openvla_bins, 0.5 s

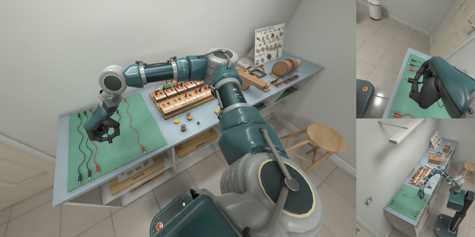R -249 77 436, 13 76 64, -93 32 -19, 0, tips 18 35 106, 19 56 108, 7 45 63, -10 43 56, -22 42 51. Base. Head -36 52. Camera 1395, 0 -62 -79

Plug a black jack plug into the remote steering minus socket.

121 71 67 169 130 152 1 128 128 128 128 129 128 128 128 127 128 128 128 128 128 128 128 128 128 128 128
